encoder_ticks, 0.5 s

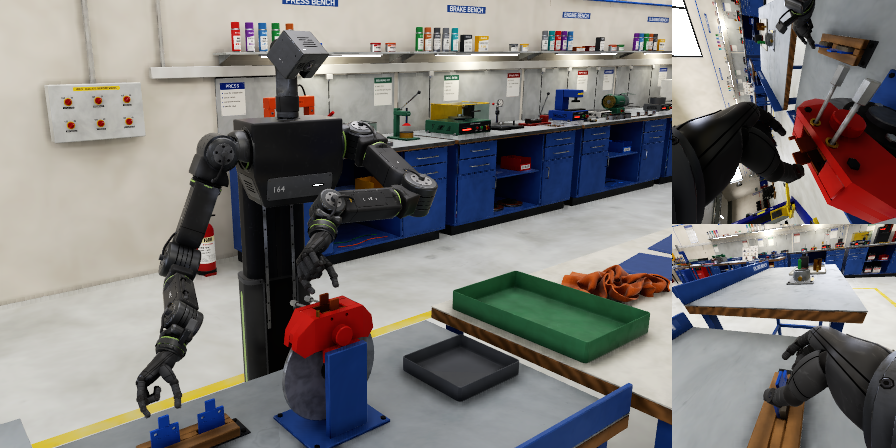R joints 0 24 8 83 -15 -43 109, 527 -488 869, 70 7 -71, 9 -100 0, 31, tips 13 9 104, 13 69 105, 5 36 62, -8 34 56, -18 33 50. L joints 69 8 -84 93 25 -58 -2, 552 -140 1071, 70 12 -71, -16 99 1, 31, tips 13 -10 104, 13 -69 105, 6 -36 62, -9 -34 55, -18 -33 50. Torso joints 845. Base. Camera 1657 -660 1526, -87 43 -25, 45 89 -2
2050,2325,2138,2995,1879,1555,3286,31,13,9,104,13,69,105,5,36,62,-8,34,56,-18,33,50,2828,2138,1097,3106,2328,1389,2029,31,13,-10,104,13,-69,105,6,-36,62,-9,-34,55,-18,-33,50,845,0,0,2048

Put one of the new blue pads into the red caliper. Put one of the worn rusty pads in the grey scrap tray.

2050,2332,2130,2953,1886,1617,3280,12,13,22,104,13,55,105,5,37,61,-8,34,55,-18,33,49,2806,2139,1091,3098,2301,1409,2039,12,13,-23,104,13,-55,105,6,-36,62,-9,-34,55,-18,-33,50,845,0,0,2048
